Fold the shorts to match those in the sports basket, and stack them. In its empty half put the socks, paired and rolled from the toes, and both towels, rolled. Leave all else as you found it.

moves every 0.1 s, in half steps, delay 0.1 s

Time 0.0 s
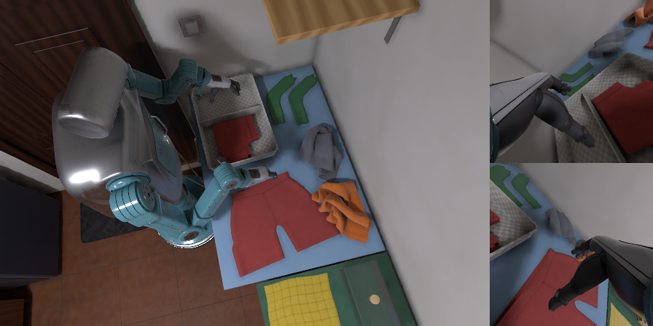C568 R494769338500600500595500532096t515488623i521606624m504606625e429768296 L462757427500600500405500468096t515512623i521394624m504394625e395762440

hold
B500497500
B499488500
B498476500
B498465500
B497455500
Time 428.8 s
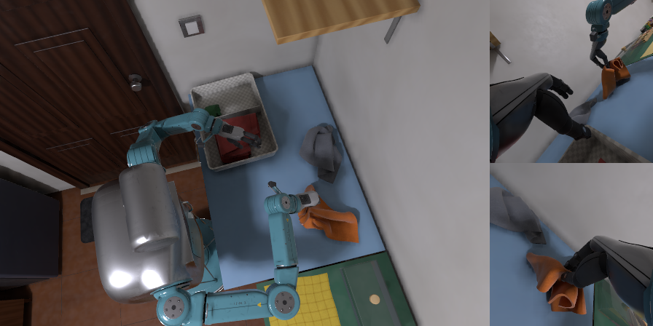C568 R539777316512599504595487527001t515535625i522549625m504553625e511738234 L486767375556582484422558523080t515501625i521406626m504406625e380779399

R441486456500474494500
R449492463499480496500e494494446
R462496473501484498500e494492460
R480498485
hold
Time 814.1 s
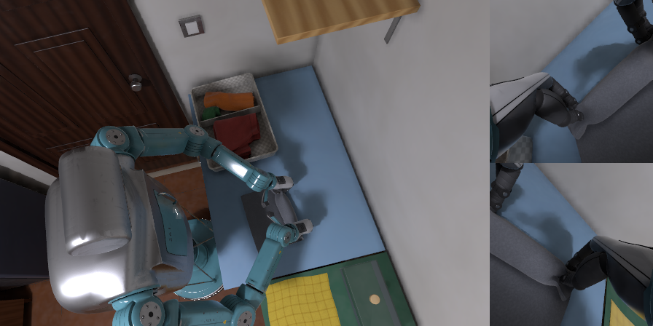C568 R535804297498600499595502531006t516529625i521550625m503551626e477746226 L520804339498600499405498468005t517471625i521451625m508451626e436742369

R530498510502500494500t502533488 L534500513502500494500
R525498508 L527500509502500494500
R521498507501500496500 L521500507502500494500
R513498504503500490500 L513498506502500492500
R506498502504500487500 L507496504504500487500
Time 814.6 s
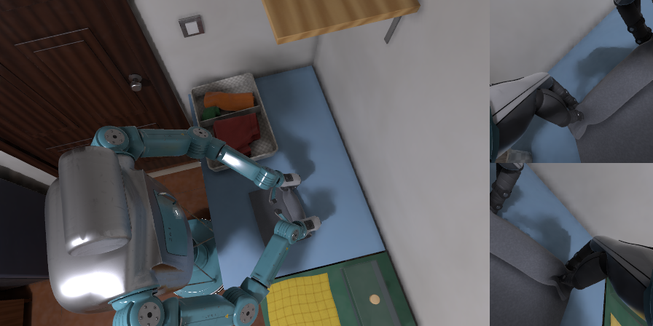C568 R543803299502600500595498531006t517530625i521550625m506552627e479744231 L528803342502600501405502468004t517470625i521451625m508451626e440739366

R499494497507500479500e489512475 L500494500507500479500
R492490498509500471500 L494492498509500471500m497511494
R490490497510500468500 L490490499510500468500
R489492496510500468500 L488490498511500466500
R490492497510500468500 L489492496511500466500
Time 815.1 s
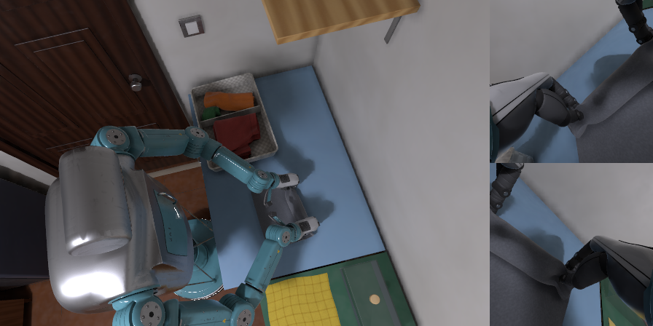C568 R543801299525597507592474530006t517530625i521550626m506552627e473749224 L529801342524597508408525469004t517470625i521451625m508451627e433745369

R490492497510500468500 L489494496511500466500e472522503
R489494496511500466500 L489494496510500468500
R487494496511500466500 L489494496510500468500
R485496495511500466500 L487496496511500466500
R487496496510500468500 L485496495511500466500
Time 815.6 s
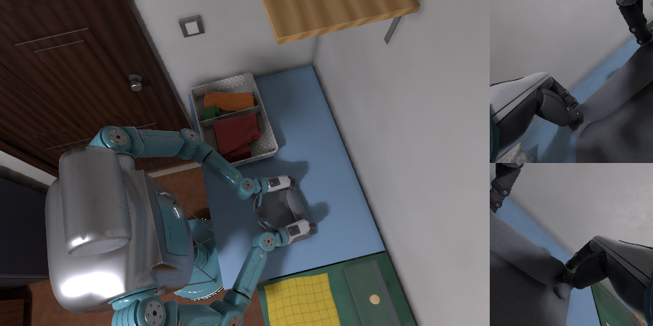C568 R541798299551584516580446526006t517531625i521551626m507553627e463756220 L527799341551584517420554473004t517469625i521451625m508450627e426750369

R489498496509500471500 L487496496509500471500
R490500497507500479500 L490498497507500479500
R494500498504500487500 L496500499504500489500
L498500499
hold
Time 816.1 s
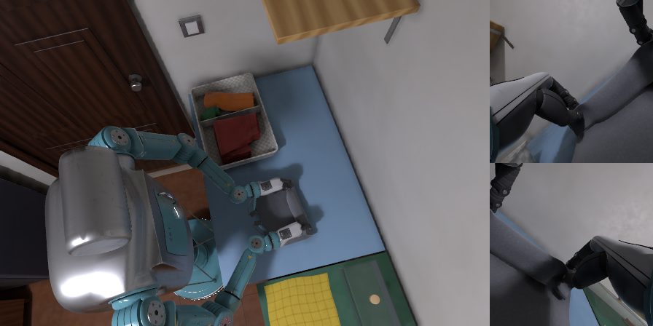C568 R539797298566572522568430522006t517531625i521551626m507553627e458759220 L525798341566572522431569477004t517469625i521451625m508450627e423753367

L500500500
hold
R498500499 L498500499503500497500
R494500498502500494500 L494500498504500493500
R487500496502498488500 L489502496503500490500
R481502494503498484500 L481502494505500485500
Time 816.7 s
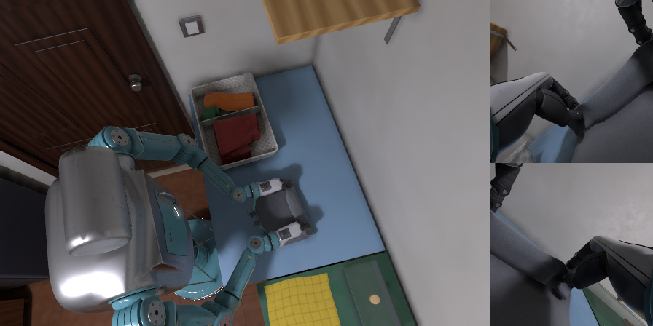C568 R539797298568570522567429521006t517531625i521551626m507553627e457759220 L524797340568570523434572478004t517469625i521451625m509450627e422754366

R477504493505500483500 L477502493506498481500
R477502493505500483500 L478502491506498481500
R477502495505498485500 L478502491505500485500
R477504493 L477502493
R479506493 L479504493
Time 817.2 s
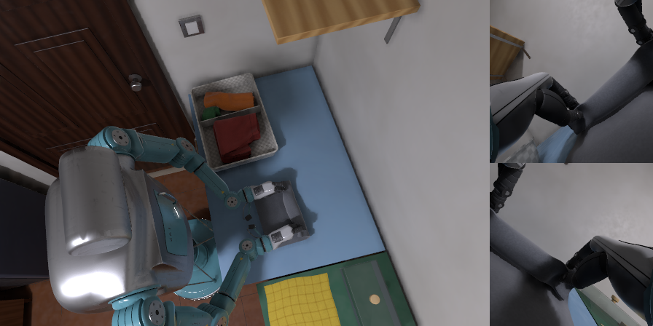C568 R533798296576559526556419519006t517531625i521551626m507553627e454760218 L519798338577559526444581481003t517469625i521451625m509450627e419756364

R479506493 L479506493
R479508493 L479508493
R479508493 L479508493e495502503
R481508494 L479510493
R481508494e496500492 L481510494
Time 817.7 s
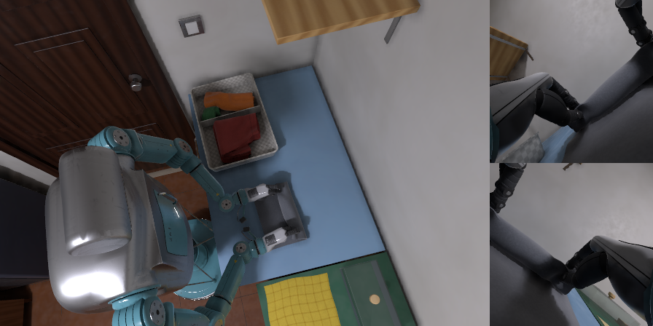C568 R528799294576559526556419519006t517531625i521551626m507553627e451761216 L513799336577558526445581482003t517469625i521451625m509450627e416757364

R481510494 L481510494
R481510494 L481510494
R481510494 L481510494
R485508495 L485508495
R491506495 L490506497
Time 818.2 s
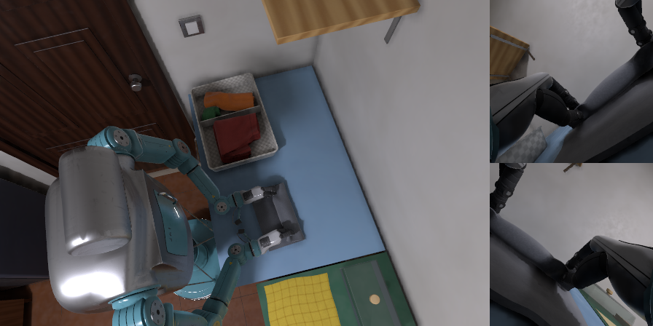C568 R523802293576559526556419519006t517531625i521551626m507553627e449761215 L509802335577558526445581481003t517469625i521451625m509450627e414758364

R497504497 L496504499
hold
hold
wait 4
R504494501 L504496501
R509490505 L510490503
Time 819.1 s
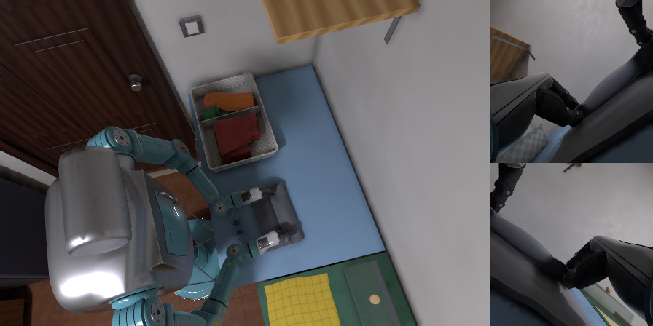C568 R522802292576559526556419519006t517531625i521551626m507553627e449761214 L507802335577558526445581482004t517469625i521451625m509450627e413758364

R515484505501500498500 L515486507
R519482506 L520482509
R523484507 L525484508
R525488508 L525488508
R527490509 L527490509
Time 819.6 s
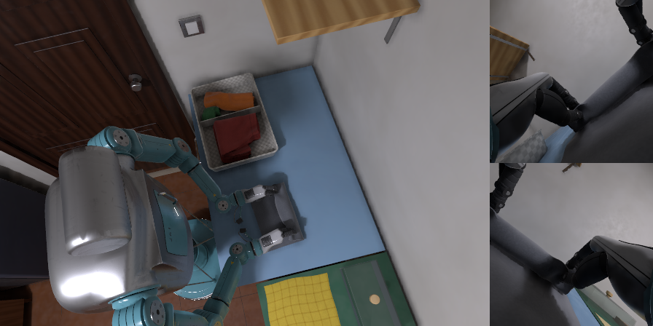C568 R526799294577559526556419519006t517531625i521551626m507553627e451761215 L512799336577559526444581482003t517469625i521451625m509450627e415757365

R527492509 L527492509
R527494509 L529494509
R526496510500500500500 L529496509499500502500
R529500509499500502500 L529500509499500504500
R529502509499500504500 L527502509499500504500
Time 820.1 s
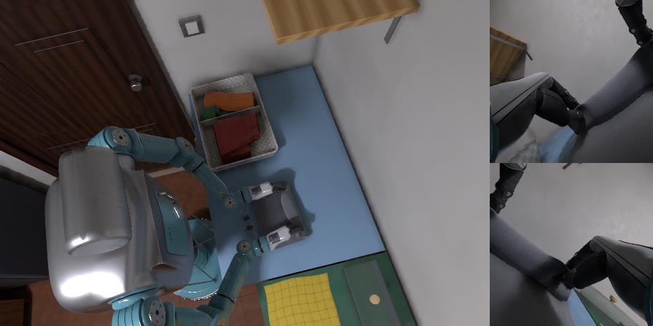C568 R534797297577559526556419519006t517531625i521551626m507553627e455760219 L520797339576559526444580481003t517469625i521451625m509450627e420755364

R523504507499500504500 L523504507499500504500
R515504505499500504500 L515504505
R508502502 L508502502499500502500
hold
hold
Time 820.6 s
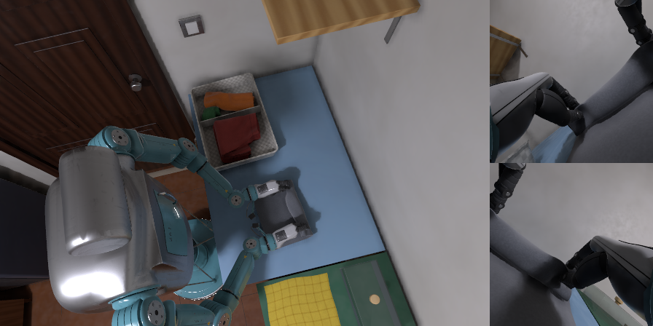C568 R538798298575562525558421520006t517531625i521551626m507553627e457759222 L524798340575562525442579480003t517469625i521451625m509450627e422755363

hold
R495500496501500496500 L496500501501500496500
R491498495502500494500 L491498501502500494500
R490500493502500494500 L487500500502500494500
R490498493502500492500 L487498500502500494500
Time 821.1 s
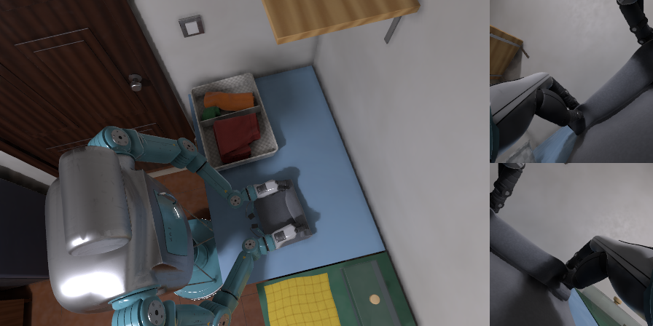C568 R537798297576560526557420519006t517531625i521551626m507553627e457759221 L523798340576560526443580481003t517469625i521451625m509450627e422755363

R490498493502500492500 L487500500502500494500
R490498493502500494500 L489498501502500492500
R494498494501500496500 L493500502
R499500497 L497500501
L499500502500500500500
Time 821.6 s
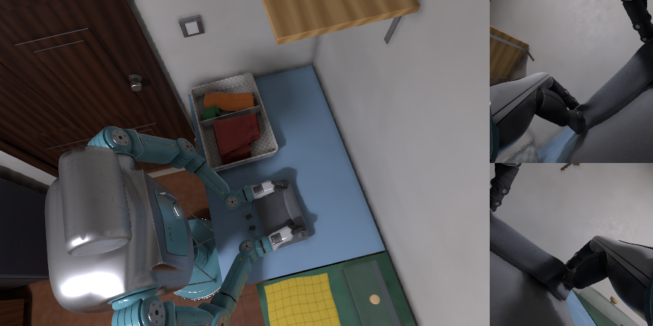C568 R535797296579556527553417518006t517531625i521551626m507553627e455760220 L520797340579556526447583482003t517469625i521451625m509450627e420756363

hold
hold
R499502497 L497502501
R496506494 L494504500
R490508493499500502500 L490508499499500502500
R488510492499500504500 L485510500499498504500
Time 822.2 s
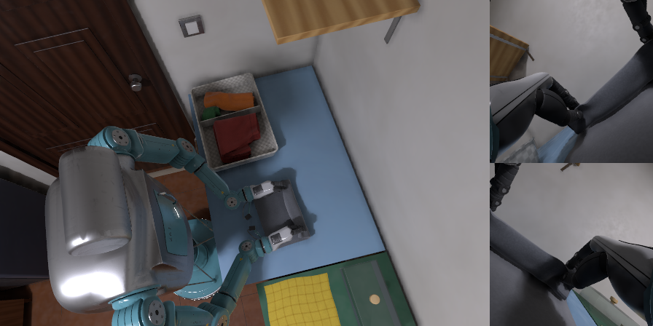C568 R534798296579556527553417518006t517531625i521551626m507553627e455760219 L520798340579556526447583482003t517469625i521451625m509450627e420756363

R485510493 L482510498501498504500
R483508493497502501500 L482508498e494500506
R482506490 L482508496499500502500
R482506490499500502500 L482506496499500502500
R484506491 L480508498
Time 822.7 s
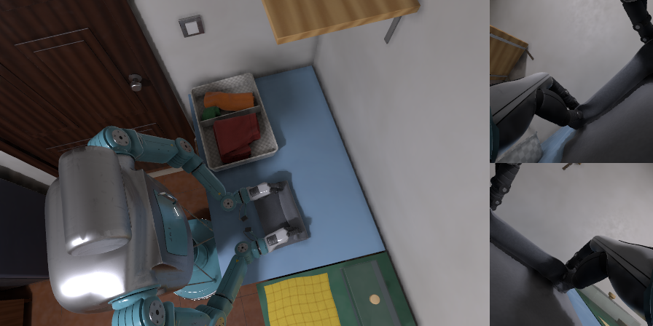C568 R530800294577558526555419518006t517531625i521551626m507553627e452761217 L515800338577558526445581481003t517469625i521451625m509450627e417757364

R483506493 L480506498
R482508492 L480508498
R482508492 L480508498
R482506492 L482508496
R482506490 L482506496
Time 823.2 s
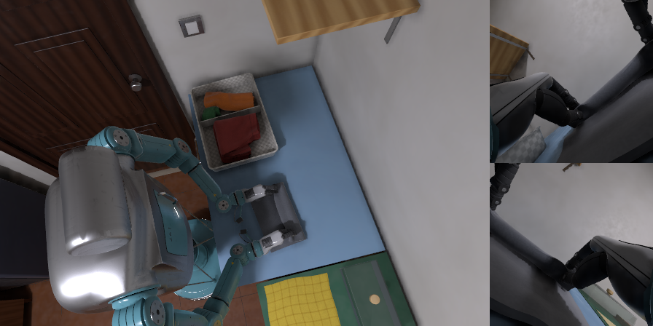C568 R525802293577558526555419519006t517531625i521551626m507553627e450761215 L510802337577558526445581481003t517469625i521451625m509450627e415758365

R486506491 L484506497
R490504493 L487506500
L493504502
hold
hold
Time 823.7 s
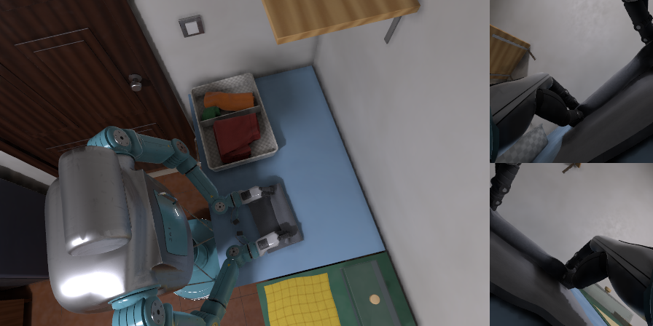C568 R522803291577558526555419518006t517531625i521551626m507553627e448762214 L507802335577558526445581481003t517469625i521451625m509450627e413758364

R506496500497500501500 L503498505499500502500
R511490504 L508492507499500504500
R519484506499500504500 L517486507500498506500
R525482508498502508500 L522484509499498508500
R530484510496502513500e521494500 L529488509496498513500
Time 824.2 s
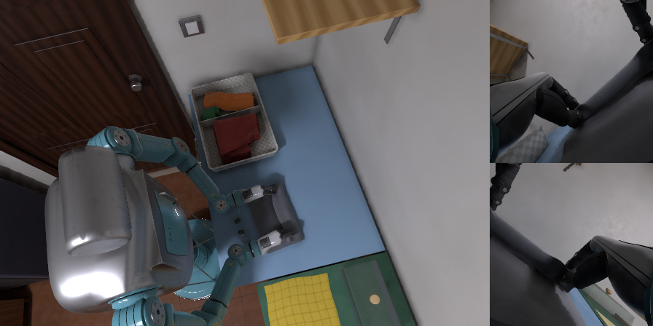C568 R524800293576560525557420519006t517531625i521551626m507553627e449761214 L509800336575561526442579481003t517469625i521451625m509450627e413758366

R534490511493500521500e523492501 L532492510493500521500
R536492512491500527500 L534492511491500527500
R536492514491500529500 L535494509490500530500
R530494512490498530500 L530496510490500532500e529480515
R527496509490498532500 L527496507490502532500
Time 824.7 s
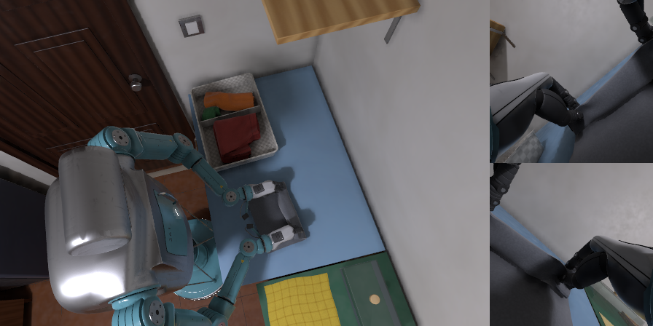C568 R533799296559578519574438525006t517530625i521550626m507552627e456759216 L518799339558579520425561474003t517469625i521451625m508451627e419754369

R523500507489500534500 L523498507489500534500
R521502507489500534500 L519502506489500534500t502469488
R519504506489500534500 L517506505489500534500
R517508505489500534500 L517508505489500534500
R513510506489500534500 L513510504489500534500
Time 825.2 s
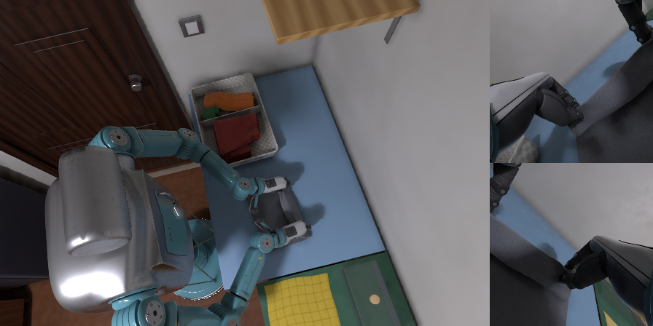C568 R537800297532594510589466530006t516530626i521549625m506552626e466754220 L522800340531594512411533470003t517470625i521452625m508451626e427749371

R511510504489500534500 L510512503490500532500
R508512502490500532500 L508514502490500532500e535472495
R506514502490500532500 L506516502489500534500
R504514501491498527500 L503516503491500529500
R503510503493500521500e524482518 L499516502493500521500
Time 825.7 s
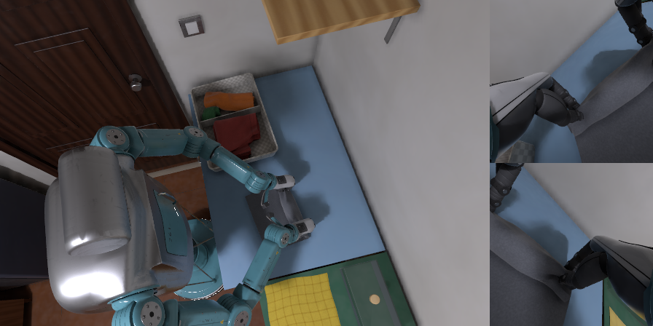C568 R538803298507600502595493532005t516529626i521548625m506551626e473749226 L523803340506600503405507468003t517470625i521453625m508452626e435743369

R500506500496500511500 L497514503496500511500
R500504500
hold
hold
L500500500500500500500
hold
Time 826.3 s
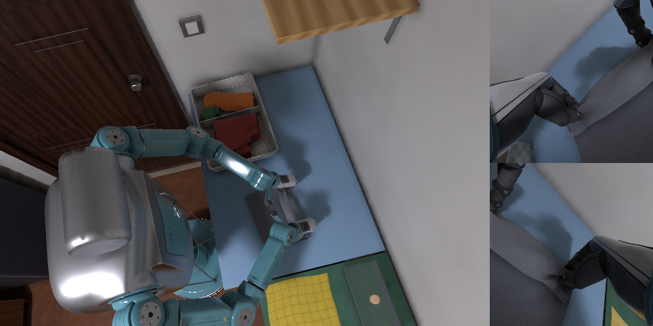C568 R538804298500600499595500532005t516529626i521548625m506551626e477746228 L523803340500600500405500469003t517470625i521453625m508452625e437741368

hold
hold
L500500500
hold
hold
hold
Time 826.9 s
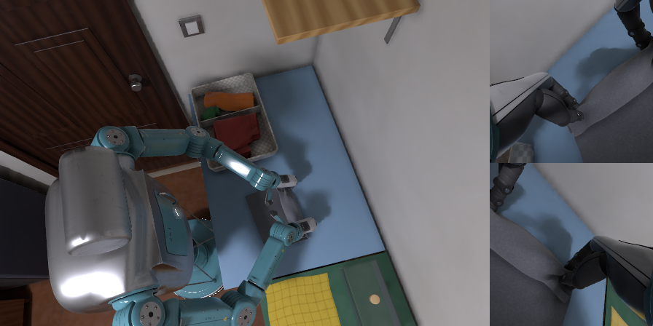C568 R538804298500600499595500532005t516529626i521548625m506551626e477746228 L524802340500600500405500469003t517470625i521453625m508452625e437741368

hold
L500500500
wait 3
Rt502532488i498484492m499490495 Lt501470489i498515493m497509495
Rt500519493i500500499m498501498 Lt500483494i500498500m497498499
Rt499500498i500518502m498512499 Lt499501498i501481502m497482500
Rt498490499i500524500m498525501 Lt499510499i500475501m499472502
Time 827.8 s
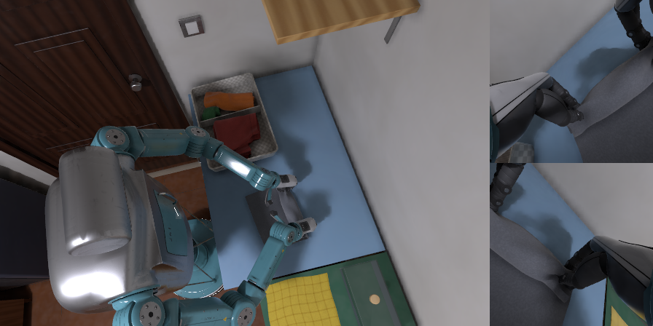C568 R538804298500600499595500532007t516530625i521551626m506553625e477746228 L524802340500600500405500469004t516470625i521451625m505450625e437741368

Rt499487499i499522499m499522500 Lt499514500i499477500m499477500
Rt499487499i500515498m499516499 Li499482497m500487499
Rt500491499i500505499m500504499 Lt500505500i500494499m500497498
Rm500499500 Lt500501500
Ri500499501 Li500502501m500501500
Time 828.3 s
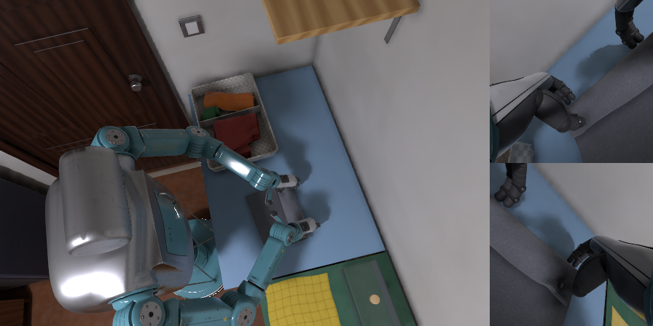C568 R538804298500600499595500532045t515516623i521576625m504577625e477747228 L524802340500600500405500469042t515481624i521424625m504425625e437741368

Ri500499501
Rt500500501 Li500501500
Rt500501501
Rt500503501
hold
Rt500503500
Rt500503500
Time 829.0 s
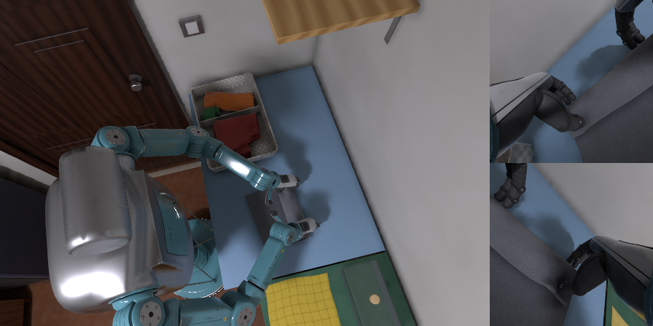C568 R538804298500600499595500532042t515517624i521574626m504575625e477747228 L524802340500600500405500469041t515481624i521426625m504425625e437741368

L499502502
R500498500t500502500 L497508503
R500496500 L494512504499500502500
R500496500
R500496500 L498500499
R500496500 L500496500
